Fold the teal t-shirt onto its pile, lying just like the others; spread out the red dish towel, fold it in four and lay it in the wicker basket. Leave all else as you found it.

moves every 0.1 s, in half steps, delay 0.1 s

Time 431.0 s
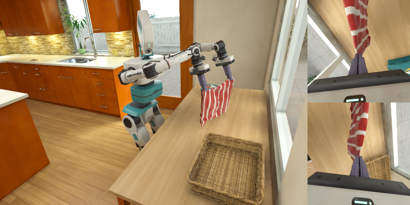C524 R580618540527595483561469427002e492572528 L638618589535593490439531573003e586570665

R550502447489488488500 L526502479490488490500
R551504446489488488500 L530504474489488488500
R551504446489488488500 L530504470489488488500
R553506444490488490500 L529506464490488490500
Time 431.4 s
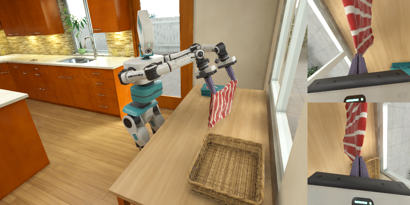C524 R591619528537591479564459436002e494576528 L644619584543589487435541564003e586571663

R554506445490488490500 L530506463490488490500
R549506449491488489500 L530506463491488489500
R542504456491490489500 L525504466492490490500
R531502465493492493500 L518504474493494493500
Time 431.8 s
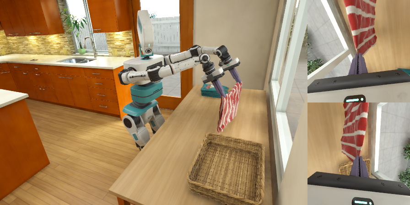C524 R602620517545586477567450445002e498579531 L650620577551585485433550555003e585573655

R523502477495496494500 L512504482496496495500
R512502489498498496500 L507502490
L501500496498498499500
L500498500
